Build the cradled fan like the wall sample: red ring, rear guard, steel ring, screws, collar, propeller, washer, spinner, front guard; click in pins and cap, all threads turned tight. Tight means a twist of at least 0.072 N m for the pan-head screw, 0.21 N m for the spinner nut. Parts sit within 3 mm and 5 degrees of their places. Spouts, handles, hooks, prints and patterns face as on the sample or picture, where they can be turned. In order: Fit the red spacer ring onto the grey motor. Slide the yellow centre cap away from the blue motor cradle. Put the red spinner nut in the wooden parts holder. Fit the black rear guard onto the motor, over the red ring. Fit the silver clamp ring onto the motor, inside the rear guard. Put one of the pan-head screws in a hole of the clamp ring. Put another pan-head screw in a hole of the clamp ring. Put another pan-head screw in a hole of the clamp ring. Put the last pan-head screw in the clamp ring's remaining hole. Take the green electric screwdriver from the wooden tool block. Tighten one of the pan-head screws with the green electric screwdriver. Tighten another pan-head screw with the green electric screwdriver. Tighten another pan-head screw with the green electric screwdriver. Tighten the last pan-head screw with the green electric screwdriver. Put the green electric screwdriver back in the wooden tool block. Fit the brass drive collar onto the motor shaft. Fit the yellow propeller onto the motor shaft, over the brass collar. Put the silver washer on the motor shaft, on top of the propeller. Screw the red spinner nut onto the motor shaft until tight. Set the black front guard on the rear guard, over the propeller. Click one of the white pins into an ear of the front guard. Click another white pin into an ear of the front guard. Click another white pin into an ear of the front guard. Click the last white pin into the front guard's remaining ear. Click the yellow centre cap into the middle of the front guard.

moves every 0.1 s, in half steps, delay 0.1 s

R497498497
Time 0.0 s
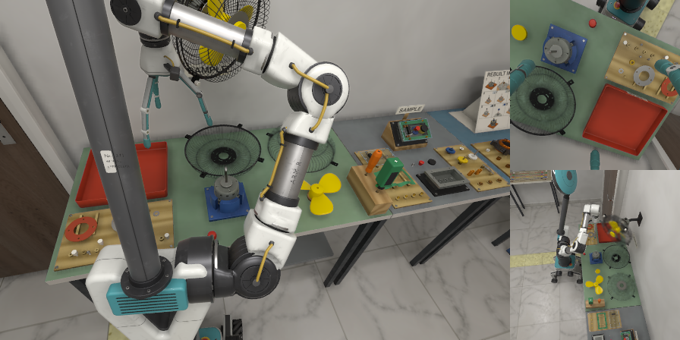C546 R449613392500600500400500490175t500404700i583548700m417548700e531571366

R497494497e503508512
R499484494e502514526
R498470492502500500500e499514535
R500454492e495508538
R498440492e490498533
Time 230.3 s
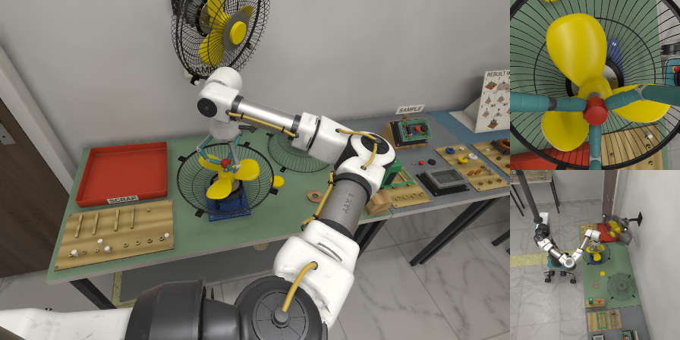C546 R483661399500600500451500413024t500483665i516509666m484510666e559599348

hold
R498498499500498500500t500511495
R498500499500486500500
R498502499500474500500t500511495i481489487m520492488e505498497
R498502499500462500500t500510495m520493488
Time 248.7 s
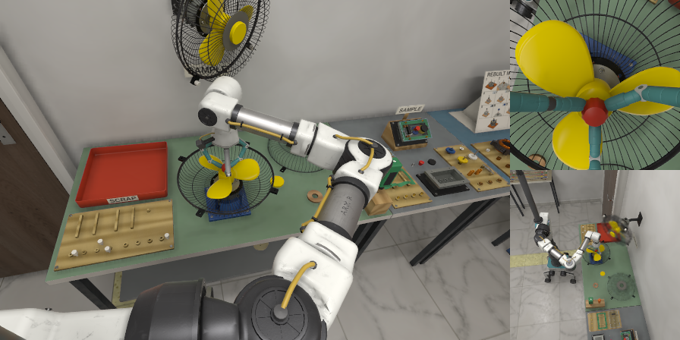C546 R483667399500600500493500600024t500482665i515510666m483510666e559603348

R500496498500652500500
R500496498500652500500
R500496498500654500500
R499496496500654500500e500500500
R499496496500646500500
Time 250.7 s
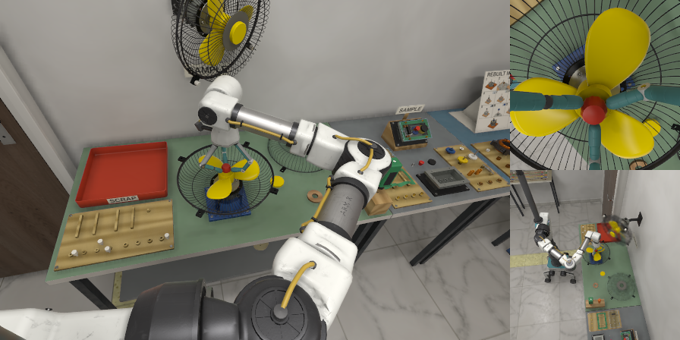C546 R483667399500600500568500574031t500478667i518511666m480511667e559603348

R498498499500346500500i501500500
R500498498500346500500m500501500
R500498498500346500500t500499501i502501501
R499498496500348500500m499501501e502494500
R497498497500348500500
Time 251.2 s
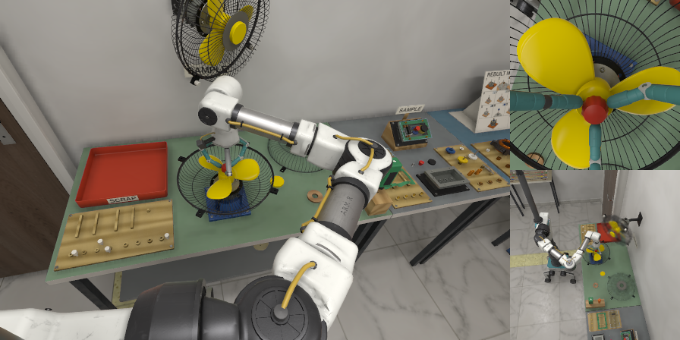C546 R483667399500600500471500596033t500477667i520512667m480512667e559603348

R497498497500348500500
R498498499500346500500
R498496499500346500500e500496500
R498496499500346500500
R498496499500348500500
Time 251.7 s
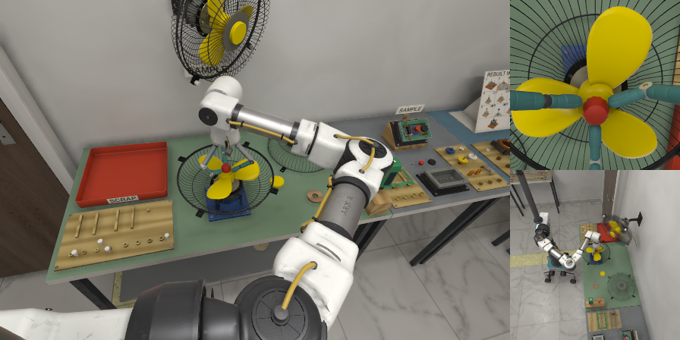C546 R483667399500600500403500523035t500476667i521512667m479512668e559602348

R497498497500348500500
R499498496500348500500e502494500
R499498496500346500500
R500496498502346500500
R500498498502346500500
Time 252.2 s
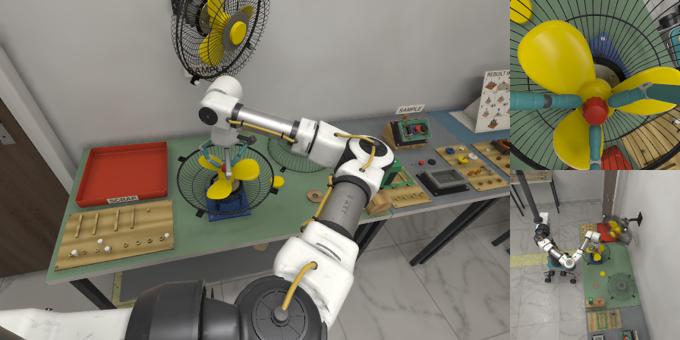C546 R483667399500600500431499428035t500476667i521512667m479512668e559601348

R498498499500348500500
R498498499500348500500e500496500
R498498499500348500500
R497496497500346500500
R499498496500346500500
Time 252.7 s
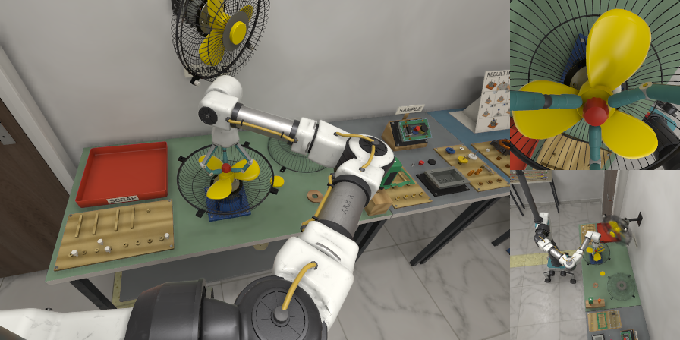C546 R483667399500600500527500404035t500476667i521512667m479512668e559601348

R499498496500354500500
R500498498500394500500e505498497
R498498499500438500500
hold
hold
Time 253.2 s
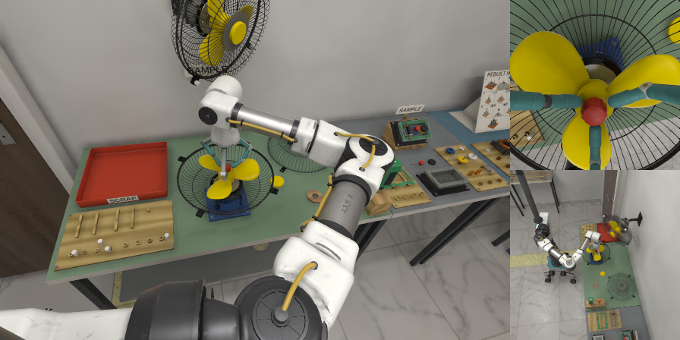C546 R483667399500600499586500449035t500476667i521512667m479512668e559601348

hold
hold
R499496496500504500500t500503500i498499500m503498500
R499496496500516500500t500505500i496497500m504497500
R500496498502554500500t500505500m504497500
R500498498502596500500t500501500i499500500m501500500
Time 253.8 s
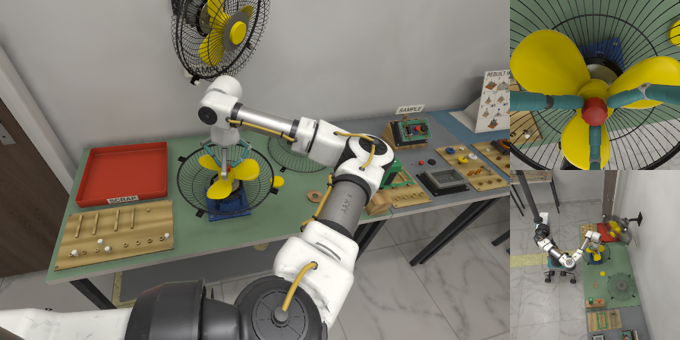C546 R483667399500600499587500451031t500478667i519511667m481511668e559600348

R500498498502628500500t500508495i491495495m510494494e505502497
R500498498500644500500t500516489i482490488m519488487
R500498498500650500500t500520487i478488485m523486484
R498496499500654500500
R498496499500654500500i479486486m524486484e500500500
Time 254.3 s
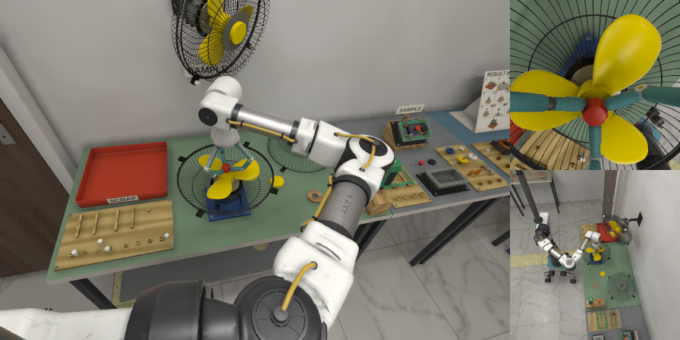C546 R483667399500600500525500403024t500482665i515510666m483510667e559601348

R498496499500654500500t500517490m524487485
R498496499502652500500i480486487m523487485
R498496499502652500500
R498496499502654500500e500500500
R498496499500654500500
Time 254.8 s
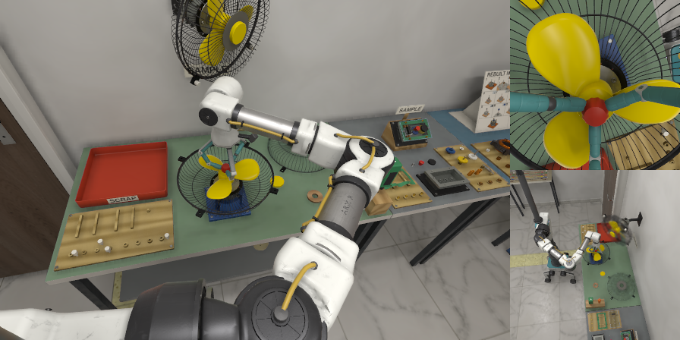C546 R483668399500600500429500429024t500483665i516510666m483510667e559602348

R498496499500654500500t500516491i481487488m522488486
R498496499500654498500
R498496499500654498500
R498496499500654498500e500500500
R500496498500652500500
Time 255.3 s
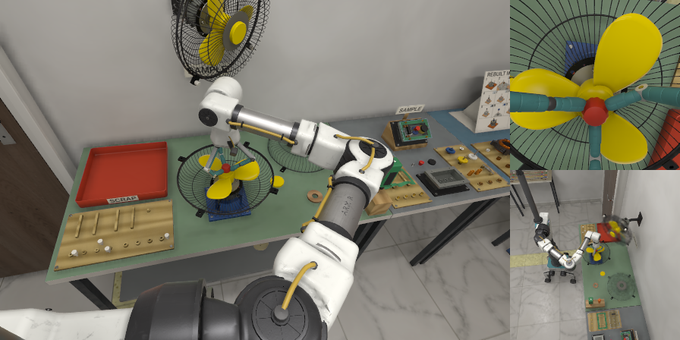C546 R483668399500600500401500516024t500482665i516510666m484510667e559603348

R500496498500652500500
R500496498500654500500
R500496498500654498500e500502500
R500496498500654498500
R500496498500654500500
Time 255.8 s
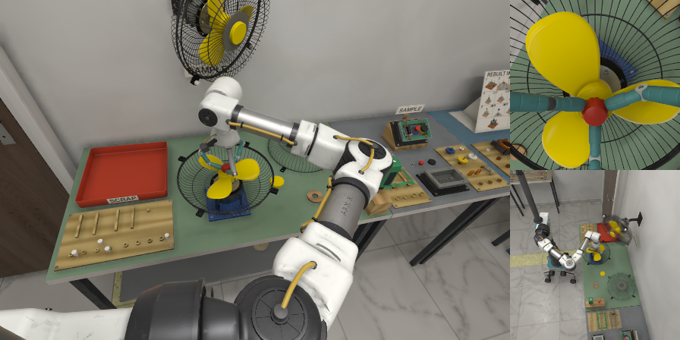C546 R483668399500600500464500593024t500482665i516510666m484510667e559603348

R500496498500654500500
R500496498500654500500e500500500
R500496498500652500500
R498496499500652500500
R498496499500652500500
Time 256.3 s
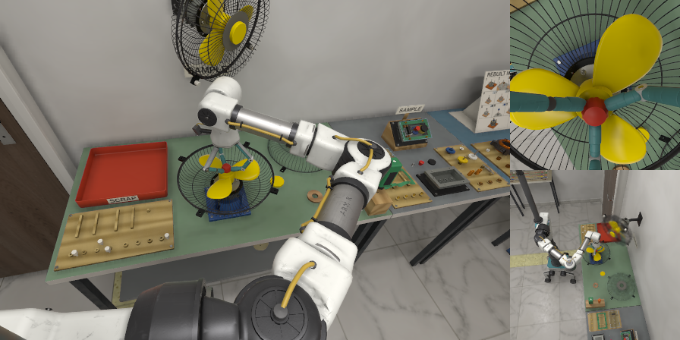C546 R483668399501600500570500571024t500482665i516510666m484510667e559603348

R500496498500646502500e503506497
R500496498500608502500
hold
R499496496500526500500t500512494i485489491m518491489
Rt500510495i487490492m516492490
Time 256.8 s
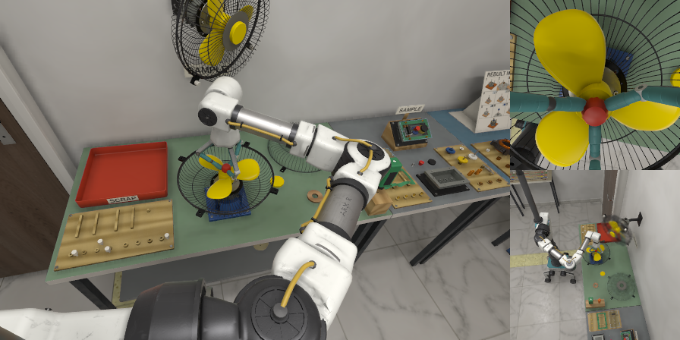C546 R483668399500600500600500495024t500482665i516510666m483510667e559604348

hold
R498496499i487491492
Rt500509496i490493494m513494493
R498496499500496502500t500503499i496498499m505498498
R500496498500486502500t500499500i500500501m500500501
R500496498500448500500t500499500i501500500m499500500
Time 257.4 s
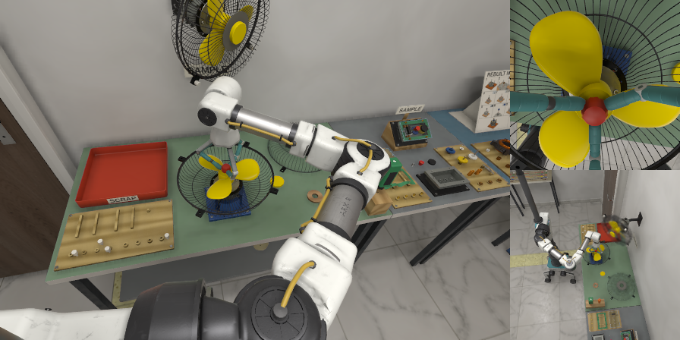C546 R483668399500600500600500492025t500481666i516509667m483510667e559604348

R500498498500404500500t500498499i502501499m499501499
R497498497500370500500t500498499i502501499m498502499e502492500
R497498497500356500500i502501500
R499496496500350500500
R498496499500348500500t500500501i502501501
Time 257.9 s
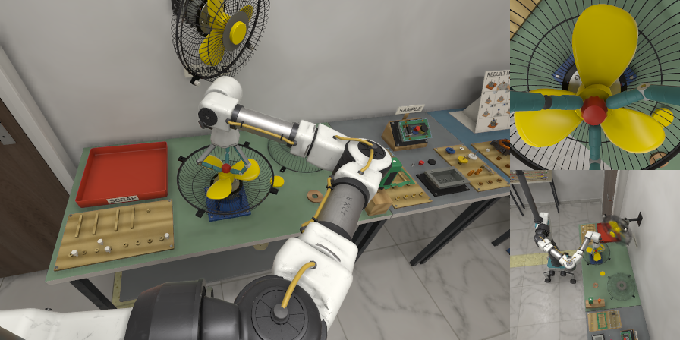C546 R483667399500600500582500558032t500478666i519511666m480511667e559603348

R498498499500346500500t500499502
R498498499500346500500t500499501e500496500
R497498497500346500500
R499498496500348500500
R499498496500348500500
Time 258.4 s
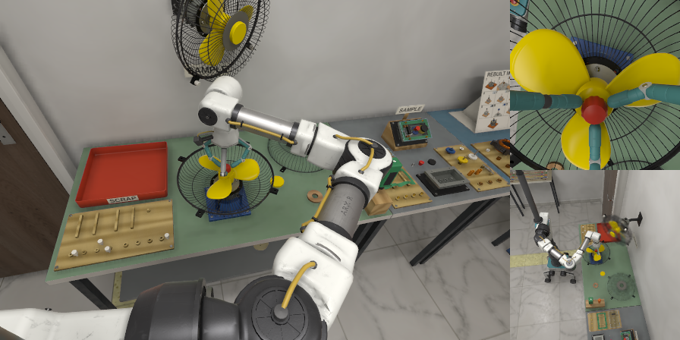C546 R483667399500600500491500600034t500477667i520512667m480511667e559603348

R500498498500348500500m499500500e502496500
R498498499500346500500
R498498499500346500500
R498498499500346500500
R498496499502348500500e500498500
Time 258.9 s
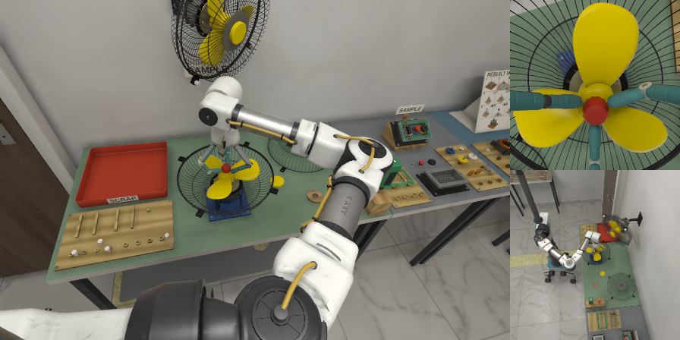C546 R483668399500600500410500543034t500477667i520512667m479511667e559602348

R497496497502348500500
R497496497502346500500
R499498496500346500500e502492500
R500498498500346500500
R500498498500348500500
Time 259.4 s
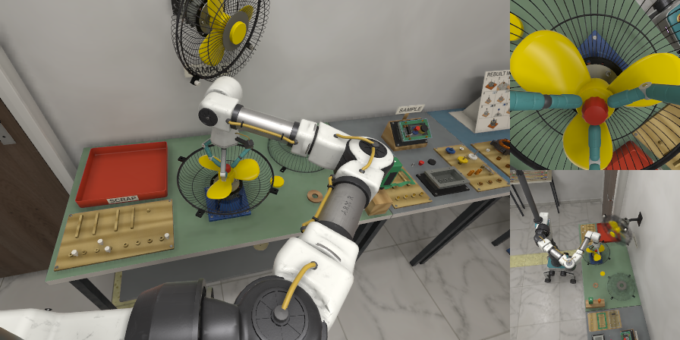C546 R483667399500600500417500444034t500477667i520512667m479511667e559602348

R500498498500348500500
R498498499500348500500
R498498499500346500500e500496500
R497496497500346500500
R497496497502346500500
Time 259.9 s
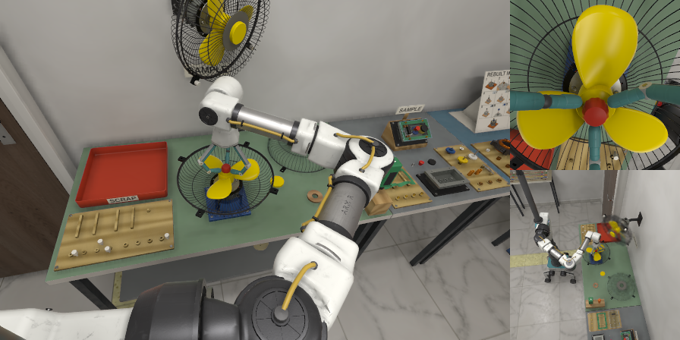C546 R483668399500600499507499400034t500477667i520512667m479511667e559602348

R499498496502346500500
R500498498500354500500
R500498498500394500500e500500500
R498498499500438500500
hold
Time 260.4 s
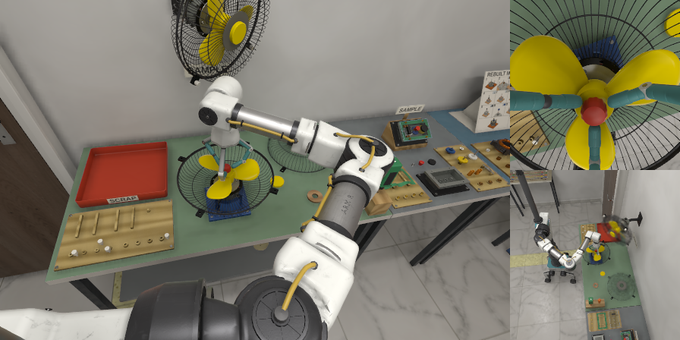C546 R483667399500600500584500445034t500477667i520512667m479511667e559601348

hold
hold
hold
R499496496500504500500t500502500i498499500m502499500
R499496496500516500500t500504500i496498500m504498500
R500496498500554500500t500504500
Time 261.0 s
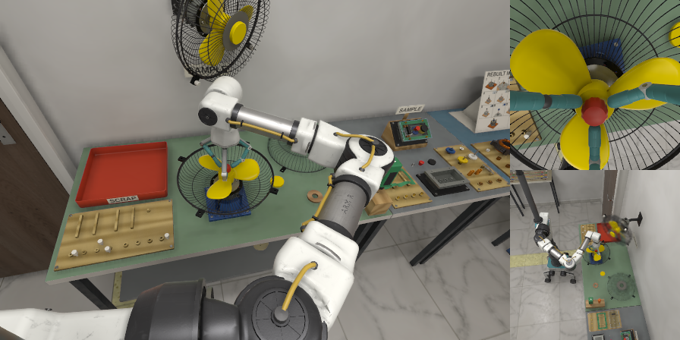C546 R483668399500600500587500451033t500477667i520511667m480511667e559601348

R498498499500596500500t500504501i496498501m504498501e500502500
R498498499500628500500t500501500i499500500m501500500
R498498499500644500500t500510494i488493493m512493493
R500500498500650500500t500520486i476486483m523485483e505500497
R500498498500652500500t500527480i469482476m530481476
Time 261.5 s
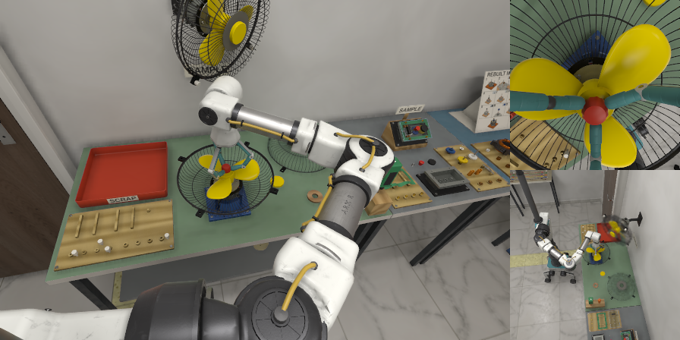C546 R483667399500600500544500410025t500481667i516509667m484510667e559601348

R500496498500654500500t500525482
R498496499500654500500t500524483
R498494499501654498500t500524484i471481478e500502500
R498494499501654498500
R498494499501654498500
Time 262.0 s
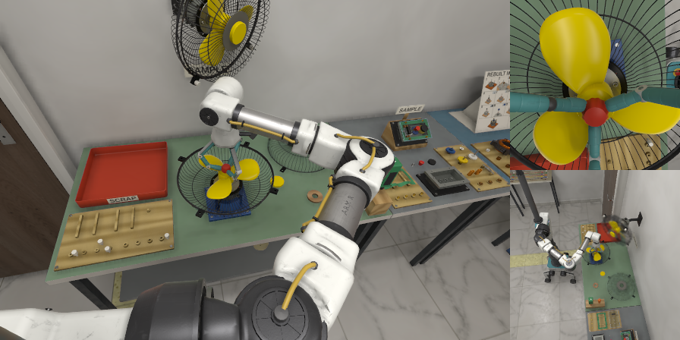C546 R483668399499600499454499411024t500483665i515511666m483509666e560602348

R498494499502654500500e500500500
R498494499500654500500t500523484i471480477m532483477
R498494499500652500500
R498494499500652498500
R500494498500654498500e500500500
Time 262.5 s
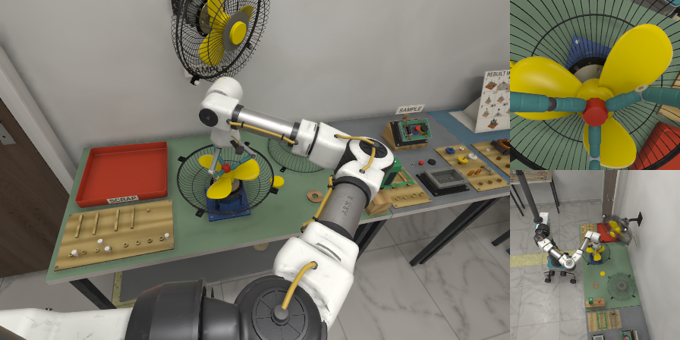C546 R483668399499600500400499505024t500483665i515511666m483509666e560602348

R500494498500654498500
R500494498500654498500
R500494498500654498500
R498494499500654500500e500500500
R500494498500654500500
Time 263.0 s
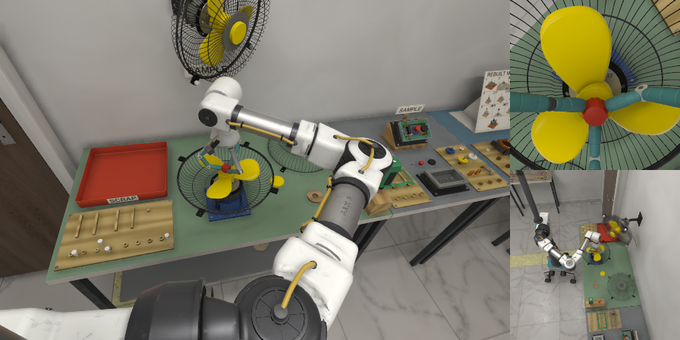C546 R483668399500600500454500589024t500483665i515510666m483510666e559603348

R500494498500654500500t500522487i472482479m530485479
R500494498498654500500t500522486i471482478m530484478
R499494496498654500500t500523485i469482476m531483477e500502500
R498494499498654500500m530482477
R498494499500650500500i466485476m528480477
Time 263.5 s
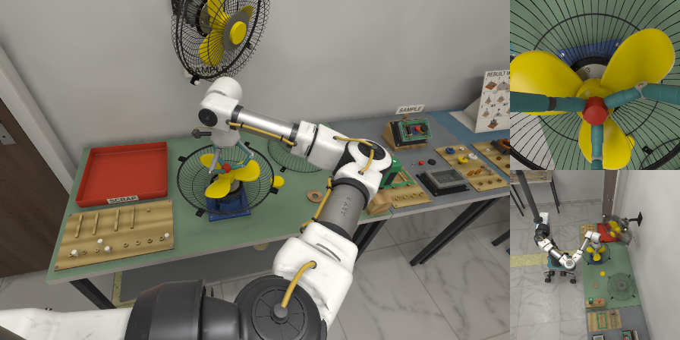C546 R483668399500600500553500585025t500483665i519508666m486512666e559604348

R498494499500624500500
R498496499498594500500i463488475m524478478
R498496499498570500500i462490474m524475477e500498500
R498496499498558500500t500522486i461492474m522472477
R500494498500554500500i461494474m521470477
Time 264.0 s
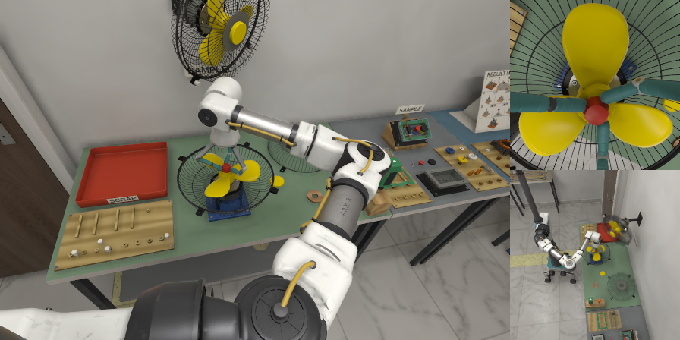C546 R483668399500600500597500526025t500483665i521502666m490517666e559604348

R500498498500488500500i461496475m520468477
Ri465499477
Rt500522487i465501477m522466476
R497498495
Ri466501477m524466475
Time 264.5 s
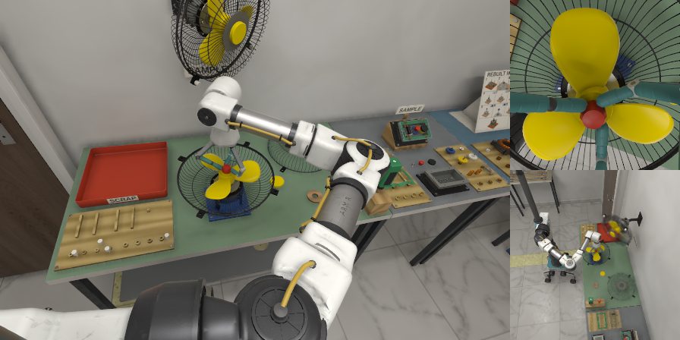C546 R483668399501600500598499518023t500484664i515500666m486518666e559604348

R499498494500506502500t500521488i467501479m524466476
R497498495500524502500
R497498495500534502500i468502479m523465475
R496498493500530502500
Rt500521488i469502481
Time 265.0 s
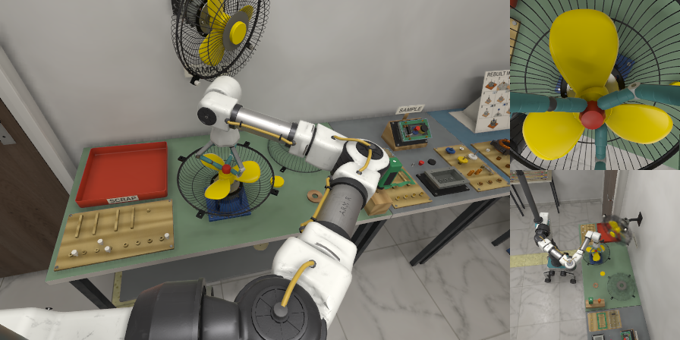C546 R483668399501600500599499512023t500483665i513503665m485518667e558604349

hold
hold
hold
Rt500518490i475496484m524471477
R496494493t500508496i489498495m510485493
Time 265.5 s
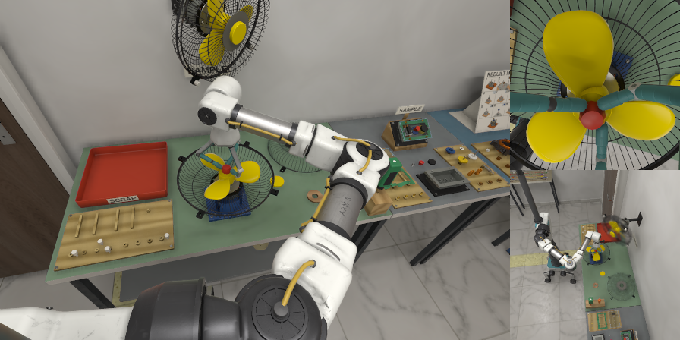C546 R483668399501600500600499505023t500483665i513503665m486518667e558604348

R496480493t500500499i500500501m500500501
R496462493t500499499i500501500m499500500
R497434495t500499499i500501499m497501500
R499420496t500498500i501501499m497501500
R499436496t500494501i507506500m494501500
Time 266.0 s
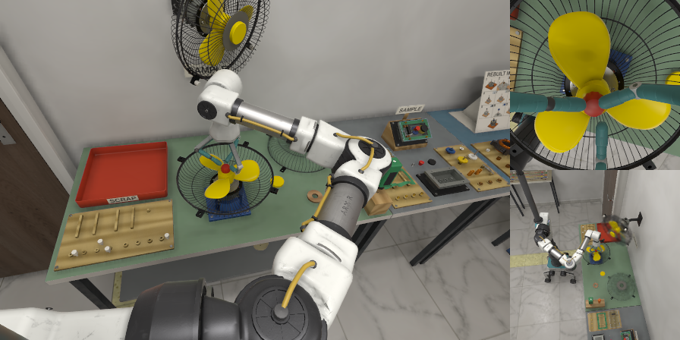C546 R483661399500600500600500504026t500481664i515503665m484519667e559603349

R498462499t500494502i508508501m494497500
Ri506507501m496496500
Rt500498501i502504501m498496500
Rt500499501
Rt500499501i500501501
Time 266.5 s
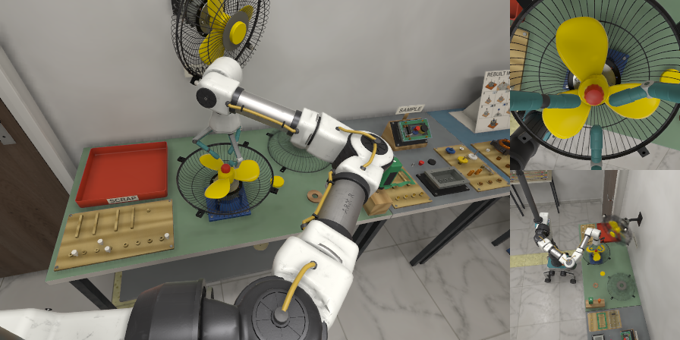C546 R483655399500600500600500504039t500474667i523512667m477514667e558599349

Rt500499501
Rt500491510i507504510m493503510
Rt500469526i525515526m475514526
Rt500447529i545527529m454526529
Rt500450517i548528517m452527517
Rt500473505i529517505
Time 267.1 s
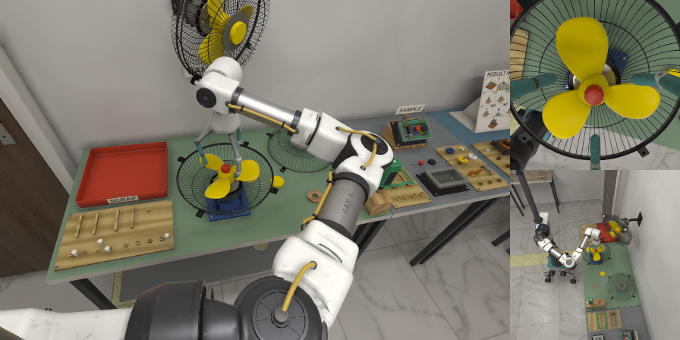C546 R483655399500600500600500504134t500425699i563537698m437537698e558599349

Rt500486500i512507500m488507500
hold
hold
R517492510502484500500t500503500i497498500m503498500
R535486524504470499500t500505500i495497500m505497500
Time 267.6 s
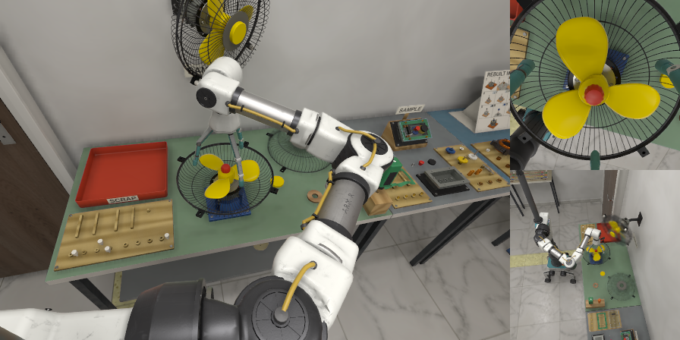C546 R483655399500600500600500504175t500404700i583548699m416548700e558599349

R550482535506458500500t500504500
R555480540506452500500t500503500i496498501m504498501
R557480539508450500500t500509502i489493503m511493503e530490480
R557480539508448500500t500502501i496498501m503498501
R558480541508450498500t500497499i504502499m496502499
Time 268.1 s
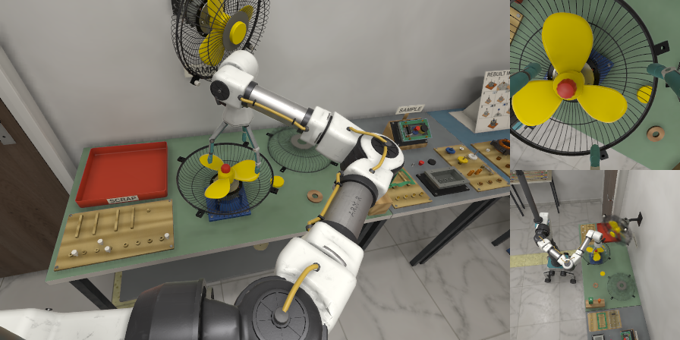C546 R491653405499600503596500529160t500412700i574543701m425543701e562598346

R558480541505450497500i507504498
R556480541503450495500t500498499
R556480541499450494500
R556482541498450492500
R556488541498450492500
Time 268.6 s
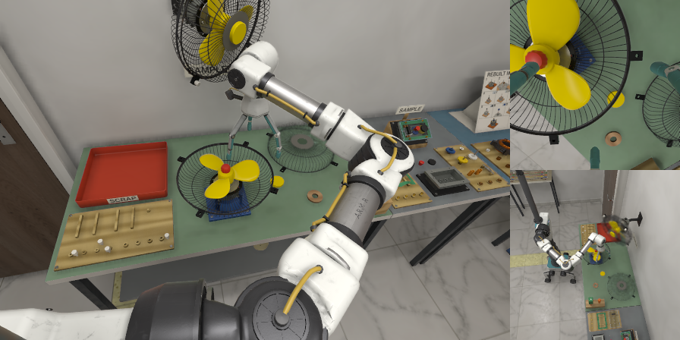C546 R504649415499600506578497562168t500409700i578545700m422545700e565596344

R554502540500448494500
R553514538501448496500
R553526536503450495500
R551532537503450495500
R548536535503450495500e508510492
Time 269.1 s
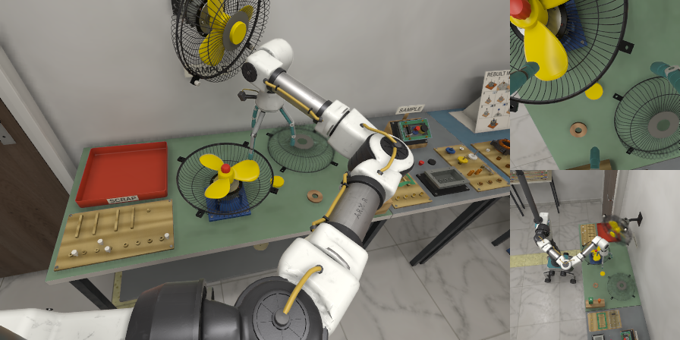C546 R515651423501600506552495585168t500409700i578545700m422545700e565597344

R548538535503450495500
R550538535503450495500
R550538535503450495500
R550538535503448495500
R550536535503448495500
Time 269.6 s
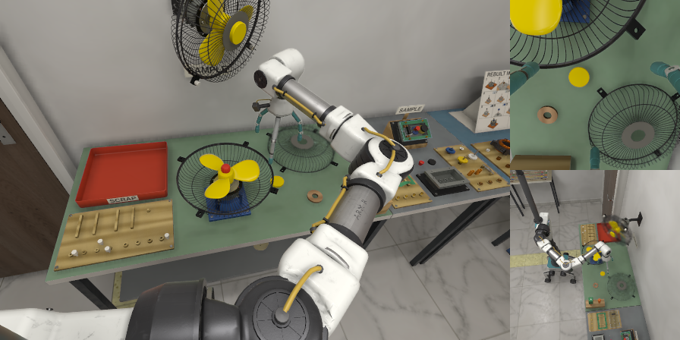C546 R526659431502600507520492598168t500409700i578545700m422545700e566599344

R548538535503450495500
R548538535502450493500
R548538535502450493500
R548536535502450493500
R548536535502450493500
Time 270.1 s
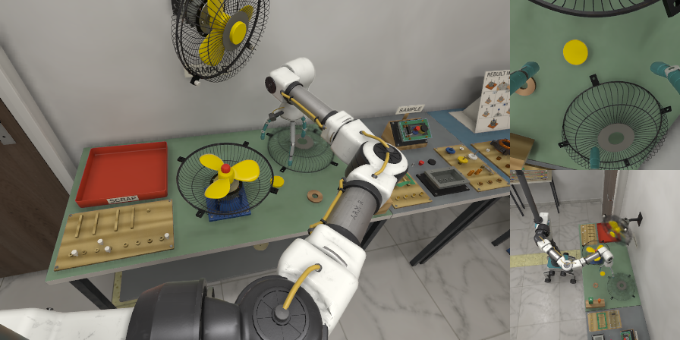C546 R536667439502600509485491598168t500409700i578545700m422545700e565601344

R550536535504450493500
R550538535504450493500e483508513
R550538535502450493500
R548536535502450493500
R548534535502450493500
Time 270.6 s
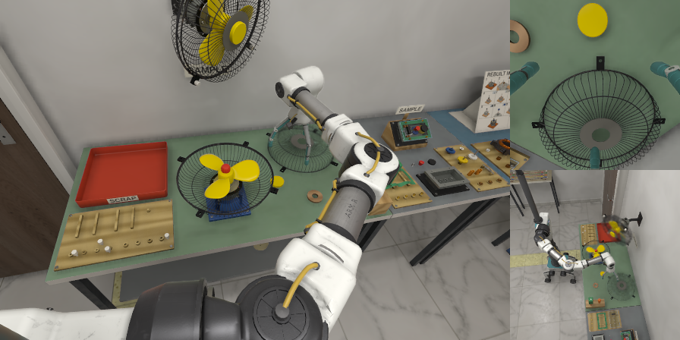C546 R545674445503599511455491589168t500409700i578545700m422545700e562603346

R545534532502452493500
R540530527502458493500
R527520518502470493500
hold
R504500501501494498500
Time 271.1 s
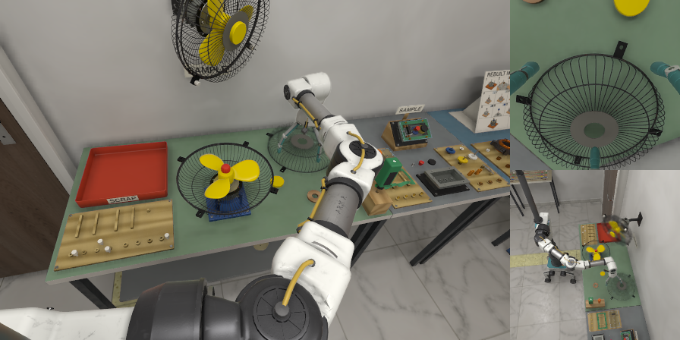C546 R554681453503599513429493570168t500409700i578545700m422545700e556605350

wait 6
R497496495
hold
hold
hold
R499520496
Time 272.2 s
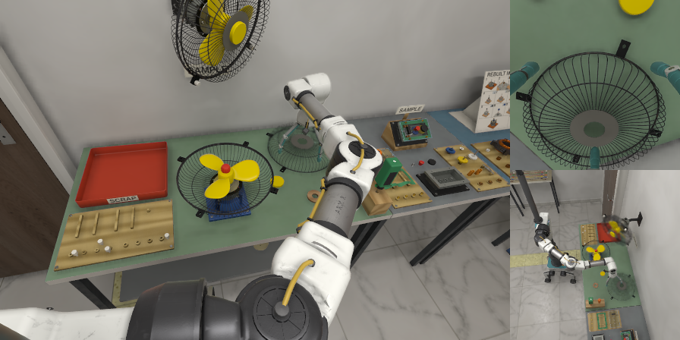C546 R554682453503599513428493569168t500409700i578545700m422545700e556606350

R500544498
R500566498
R500570500
R498564499
R499550496
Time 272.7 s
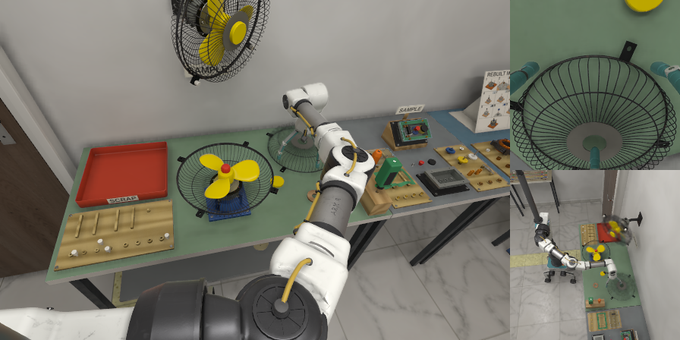C546 R555692453503599513428493570168t500409700i578545700m422545700e554610350

R499532496
hold
hold
R497498495
hold
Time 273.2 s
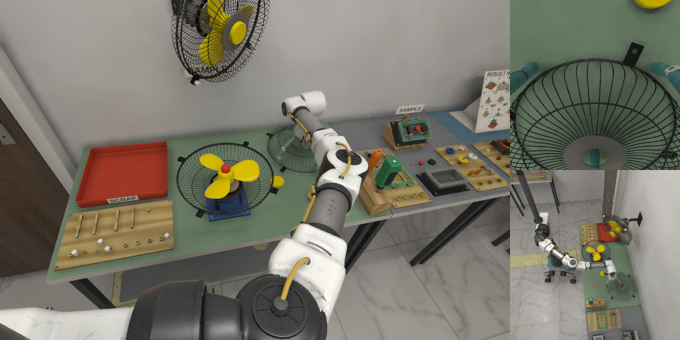C546 R555697453503599513428493569168t500409700i578545700m422545700e552613351

hold
Rt500503500i498499500m501499500
Rt500508500i493496500m506497500
Rt500512500i490494500m509495500
Rt500511500i491494500m509495499
Rt500500501i499500500m501500500
Rt500506502i491496503m510494503
